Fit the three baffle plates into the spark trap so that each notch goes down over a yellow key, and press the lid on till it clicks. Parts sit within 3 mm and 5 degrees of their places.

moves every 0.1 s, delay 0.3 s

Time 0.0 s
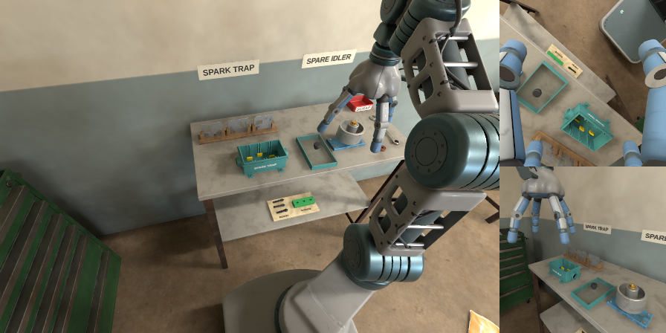C548 R572587369500600500402500480161t500407658i593500658m500593658r407500658e570548302

hold
B505500503
B519500510
B534501518
B543501524
B544501523
R500499499 B536501518
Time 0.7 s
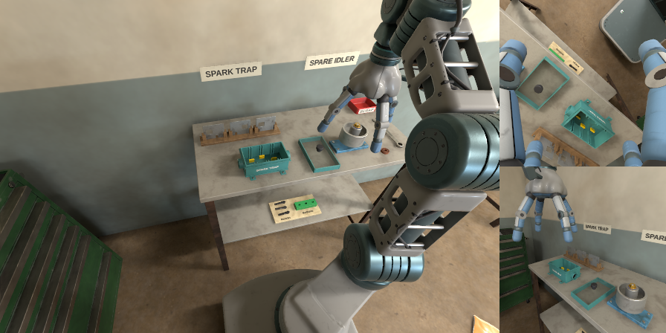C548 R572587369500600501402500480161t500407658i593500658m500593658r407500658e571548300

B521500510
hold
hold
hold
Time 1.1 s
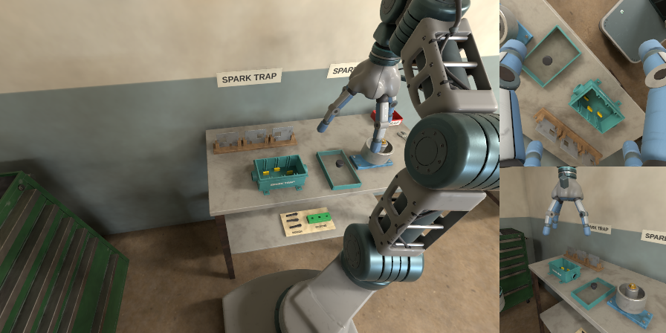C549 R572588369500600500402500480161t500407658i593500658m500593658r407500658e571548299

hold
hold
hold
hold
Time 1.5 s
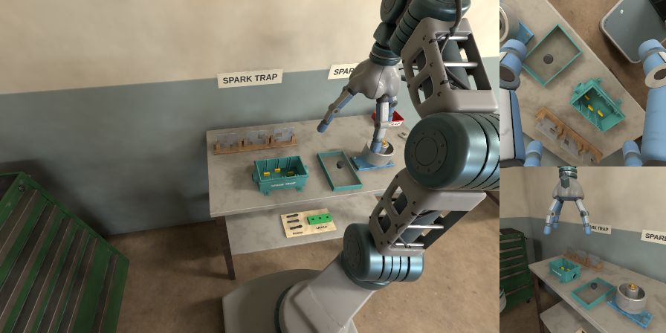C548 R572587369500600500402500480161t500407658i593500658m500593658r407500658e570548301

hold
R497504506t500512500i488500500m500488500r512500500
R492509514500501500500
R485517526500506500500t500511500i489500500m500489500r511500500
R480524537500510500500t500510499i490500499m500490499r510500499
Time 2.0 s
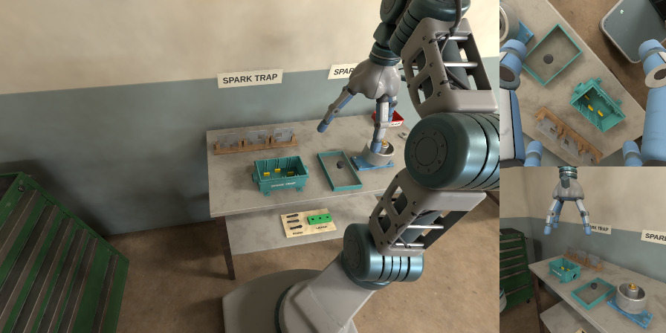C548 R571588369500600500402500480161t500407658i593500658m500593658r407500658e570548302

R476529544500515500500t500511500i489500500m500490500r510500500
R475531547500520500500t500511500i489500500m500489500r511500500
R474531547501522500500t500512500i489500500m500489500r511500500
R474531547501522500500t500511500i489500500m500489500r511500500
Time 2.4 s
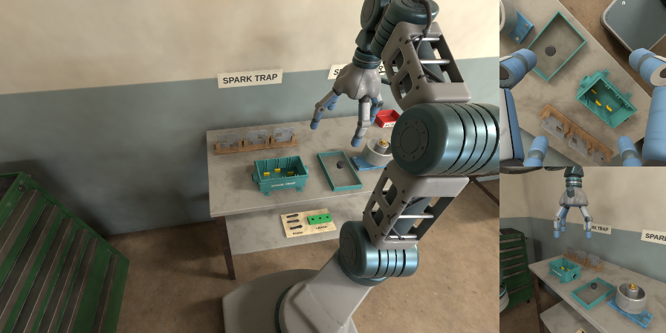C548 R566594379500600500401500488140t500421658i580500658m500580658r420500658e568549310

R474531547501522500500t500511500i489500500m500489500r511500500
R474532548501522500500t500512500i489500500m500489500r511500500
R474532547501522500500t500512500i489500500m500489500r511500500
R474532547501521500500t500512500i488500500m500489500r511500500
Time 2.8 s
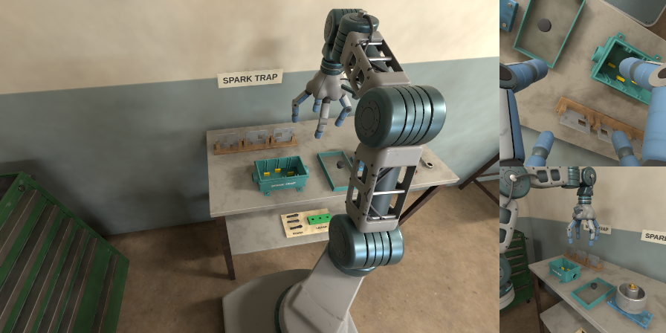C548 R553609402500600499403500522109t500438658i565500658m500565658r435500658e558555334

R476532543501517500500t500512500i488500500m500488500r512500500
R480531538501511500500t500513500i488500500m500488500r512500500
R487525525502506500500t500513500i487500500m500487500r513500500
R494518513t500513500i487500500m500487500r513500500
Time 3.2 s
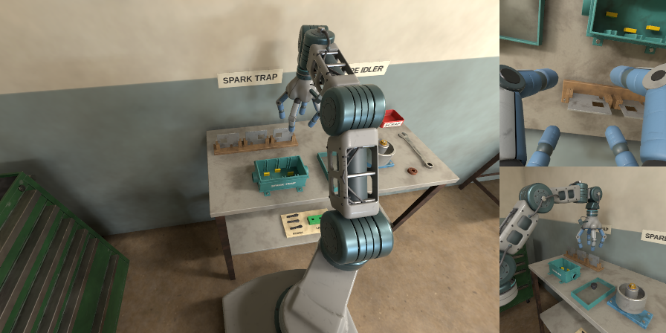C548 R542623421500600499414500551082t500452658i552500658m500553658r447500658e549569353

R499508504t500508500i487500500m500487500r513500500
R500502502t500506499i488500499m500487499r513500499
R499500501500500500500t500505498i494500498m500494498r506500498
Rt500514495i482500493m500482493r518500493
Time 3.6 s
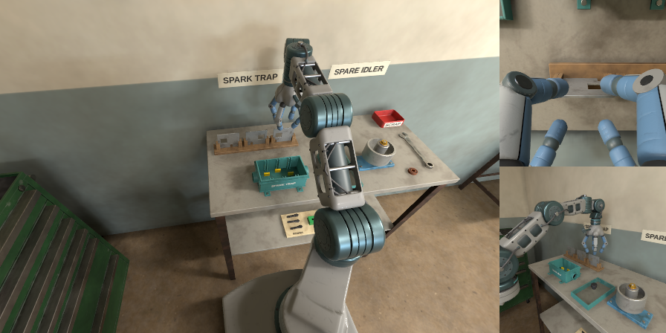C548 R538633430500600500418500558051t500468658i537500658m500538658r462500658e546577360

Rt500503499i494500498m500494498r506500498
Rt500509496i482500493m500482493r518500493
R499506499t500497503i503500504m500503504r497500504
R498515499t500500501i501500501m500501501r499500501
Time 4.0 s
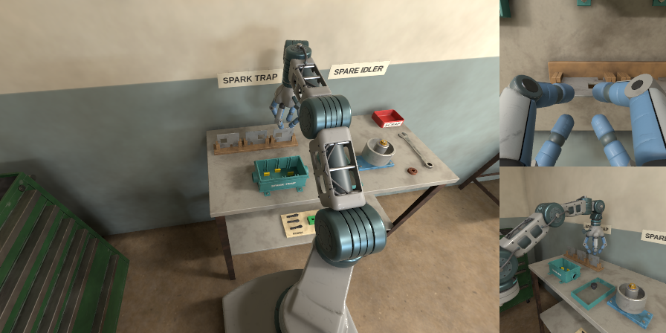C548 R537633431500600500418500558033t500476656i527500656m500527656r473500656e546577360

R499520499t500506498i493500497m500493497r507500497
R500518499t500501499i497500499m500497499r503500499
R500513499t500506497i488500495m500488495r512500495
R500508500t500497504i509500505m500510505r490500505
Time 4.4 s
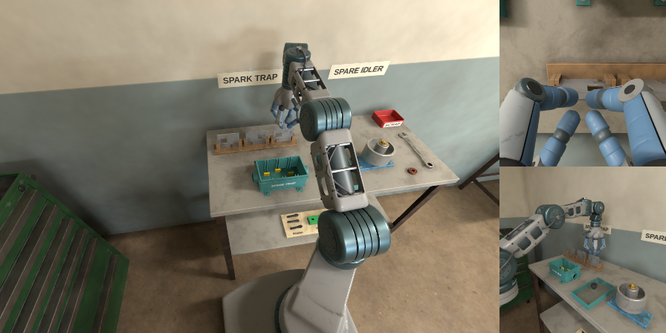C548 R537636430500600500418500558022t500479656i519500655m500520655r480500655e547580360

Rr490500505
R500502500t500495502i504500503m500505503r495500503
Rt500509495i483500492m500482492r518500492
Rt500520488i467500480m500466480r534500480
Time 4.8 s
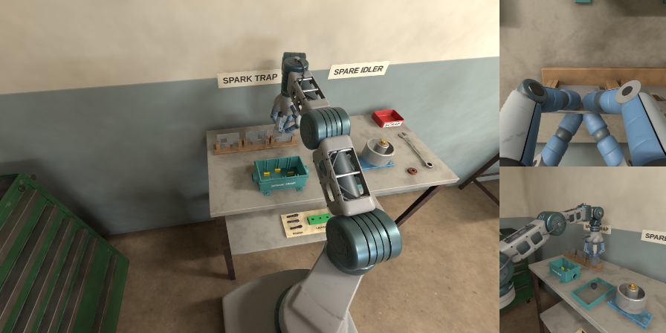C548 R537642430500600500418500558012t500483654i514500653m500514653r486500653e548586360

Rt500501502i499500502m500499502r500500502
Rt500497502i498500500m500500501r500500501
Rt500507496i484500490m500485491r514500491
Rt500519487i470500477m500471478r529500478
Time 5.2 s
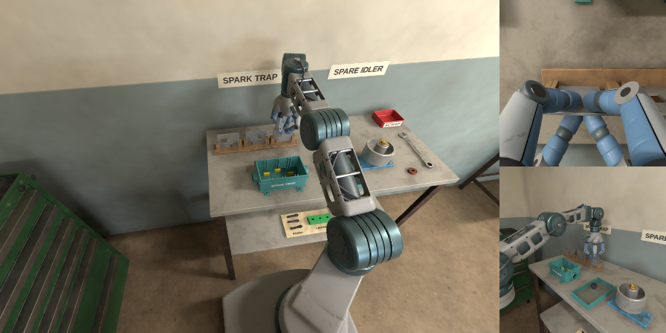C548 R537642430500600500418500558007t500486653i513500654m500512653r488500653e548586360

Rt500519487i469500476m500470477r530500477
R500495500t500517489
R500487500t500516490r528500479
R500476500
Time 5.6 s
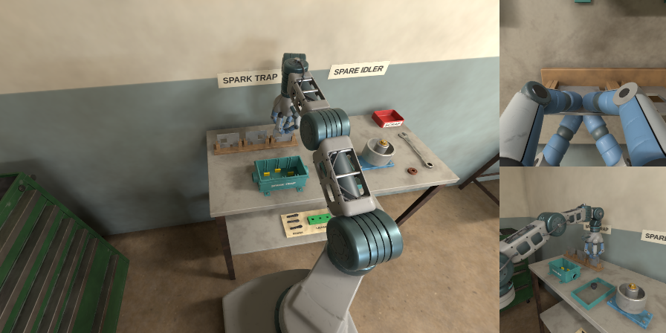C548 R537642430500600500418500558005t500487653i512500654m500511653r489500653e548586360

R500466501
R499463497e481459495
R498469492500501499500e478463489
R497478484500505499500e490473483
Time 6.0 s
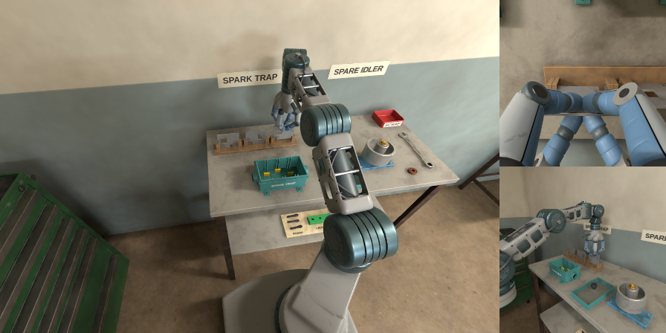C548 R537637430500600500418500558005t500487653i512500654m500511653r489500653e548581360

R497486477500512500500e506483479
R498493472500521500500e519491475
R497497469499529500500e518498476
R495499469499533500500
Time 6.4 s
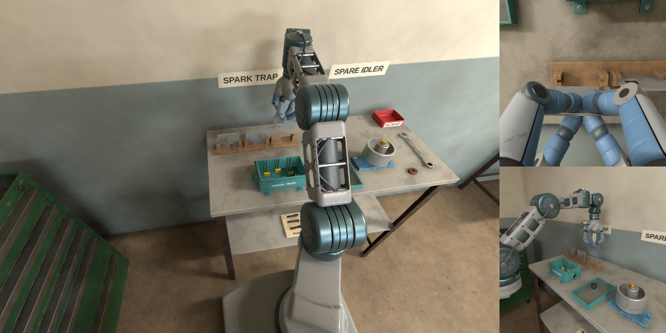C548 R536624427500600500420500560005t500487653i512500654m500511653r489500653e542568356

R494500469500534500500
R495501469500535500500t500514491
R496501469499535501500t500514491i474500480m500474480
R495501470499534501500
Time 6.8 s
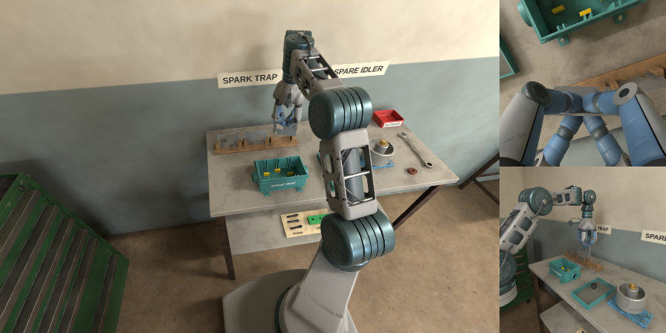C548 R534622413501600500455500589000t500490651i508500652m500509652r492500652e549565343

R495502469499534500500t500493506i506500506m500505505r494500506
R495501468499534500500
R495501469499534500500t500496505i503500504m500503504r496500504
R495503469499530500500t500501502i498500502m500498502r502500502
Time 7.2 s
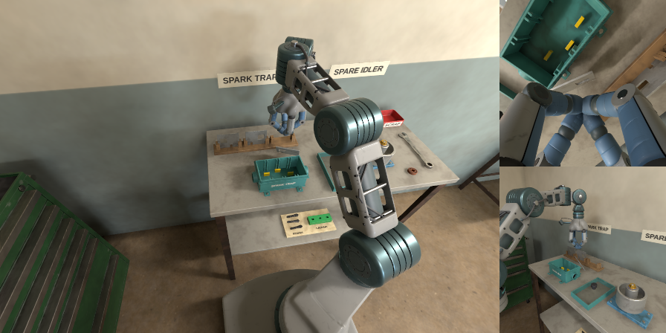C548 R533622402500600500499500600000t500490651i508500652m500509652r491500652e550567336

R495506469499523499500t500504500i496500500m500496500r504500500e499504479
R497505480500512499500t500505500i495500500m500495500r505500500e500502484
R499502492t500505500i494500500m500494500r506500500e500501493
R500501500t500506499m500494499e500500500
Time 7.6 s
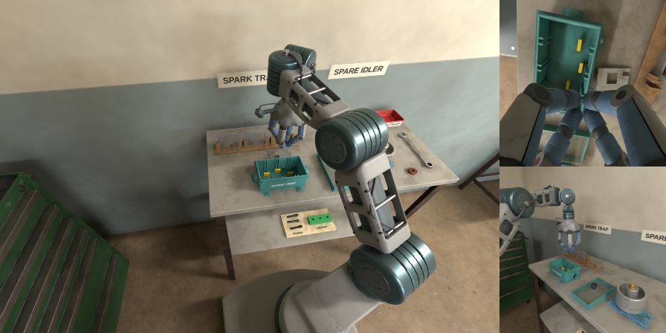C548 R531623388499600500547500589010t500485658i513500657m500513657r487500657e549567328

Rt500507499m500494499r506500499e501500500
Rt500506497i491500495m500491495r509500495
Rt500507497i490500495m500490495
Rt500505497i491500496m500490496r509500496
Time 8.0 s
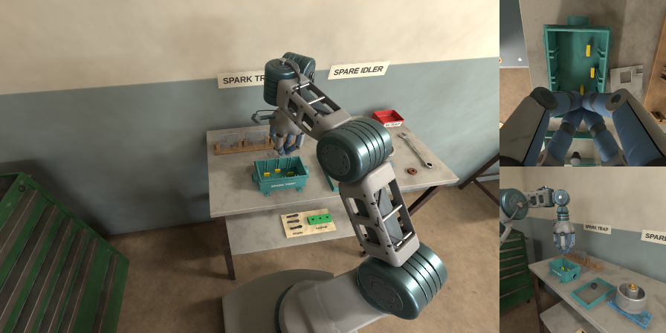C548 R530625383500600501556499583005t500488659i511500660m500512660r489500659e549568324

Rt500507498i492500497m500492497r508500497
Rt500520494i498500501m500498502r501500502
Rt500531488i512500506m500504504r495500504
Rt500538482i515500507m500513507r483500508
Ri510500504r487500506
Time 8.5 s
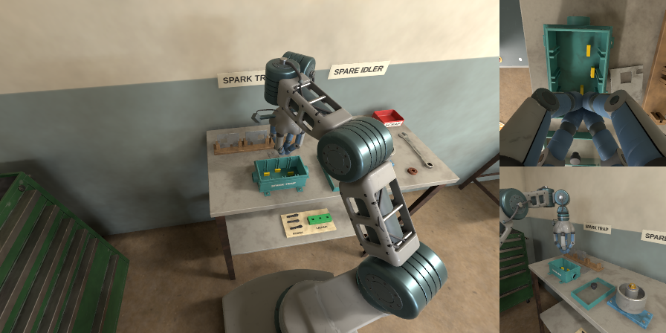C548 R530624383500600500556499583003t500489659i510500660m500511660r490500660e549568324

Rt500518488i502500502m500506502r493500503
Rt500512490i500500501m500499500r498500501
Rt500502497i499500499m500497499r501500499
Rt500496501i496500492m500489492r507500492
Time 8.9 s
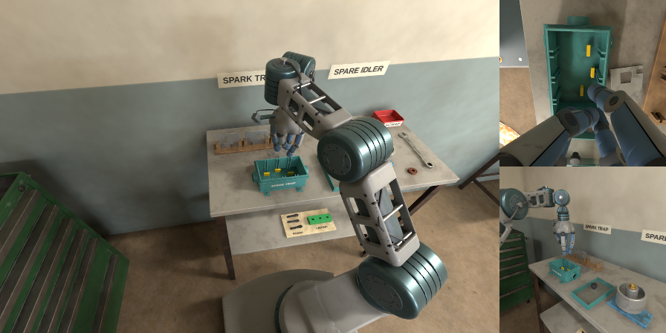C548 R530624383500600500556499583000t500517650i523500666m500528668r476500667e549568324

Rt500485508i496500475m500487476r508500476
Rt500483508i499500462m500493461r502500462
Rt500487505i503500465m500497463r498500464
Rt500494501i503500481m500496475r496500476
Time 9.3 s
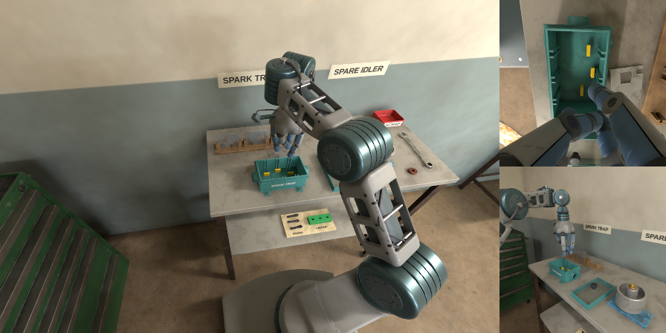C548 R530624383500600500556499583000t500518649i521500665m500529668r477500667e549568324

Rt500494502i503500494m500502492r497500492
Ri501500496m500501496r498500496
Rt500497502m500500496r499500498
Rt500499501e503500496
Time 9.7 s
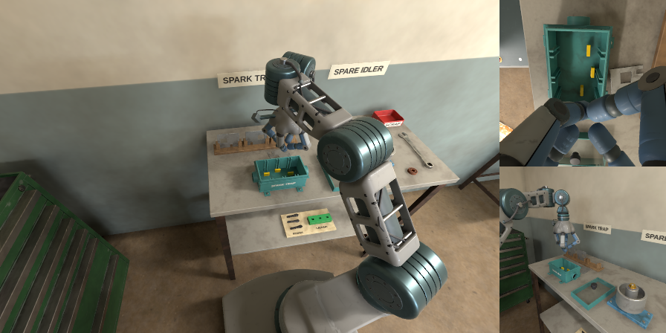C548 R530624383500600500556499583000t500503655i520500629m500522630r481500629e549568324

Rr500500499e507500491
Re509501489
Rt500501500m500499499e509500490
Re508500492
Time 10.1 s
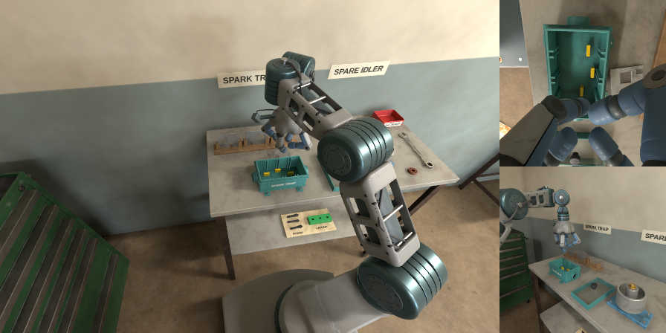C548 R530624383501600500556500583004t500499657i520500625m500522625r479500625e551568322

Re508500493
Re510500493
hold
Re508499497
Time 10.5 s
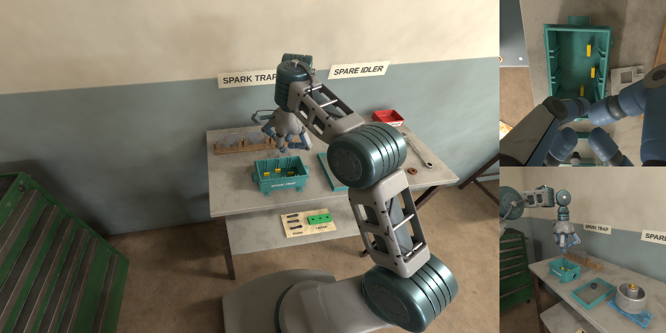C548 R530625383501600500555499583002t500500657i520500625m500521624r479500625e554568318

Re511494499
Re512489498
Re508485500
Re505483502
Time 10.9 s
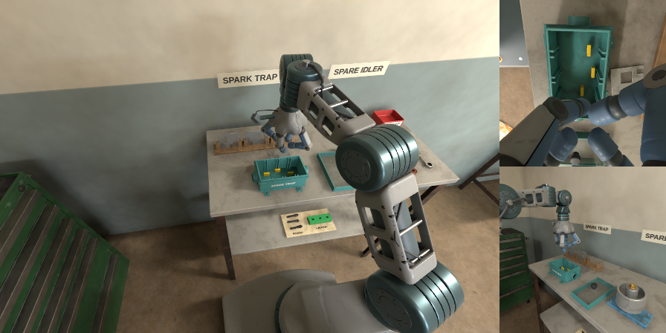C548 R530625383501600500555499583002t500500657i520500625m500521624r479500625e557567317

R500501503e503486503
R500504509501498501500e501496506
R499507517502493501500e499502511
R499513528505485503500e501507515
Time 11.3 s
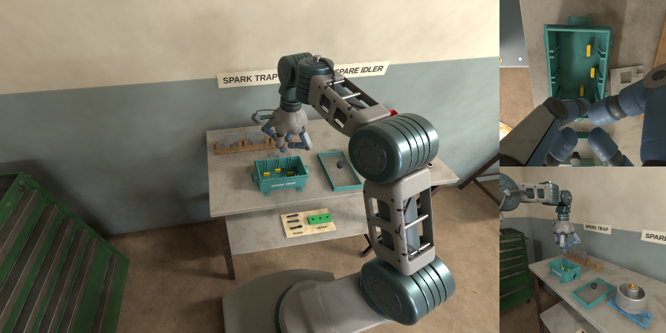C548 R530624383500600500556499583002t500500657i520500625m500521624r479500625e560559318

R499517535507478505500
R501517536508475506500
R500517533507476506500
R499519527506480506500
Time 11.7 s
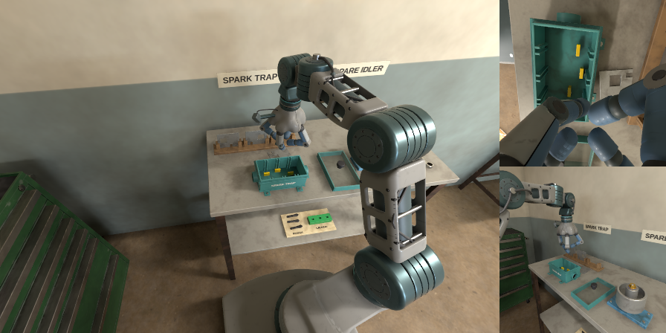C548 R530629392497600505542497591002t500500657i520500625m500521624r479500625e561561324

R500522519504486505500
R501527511502493503500
R500532505501497501500
R500538502e499515503
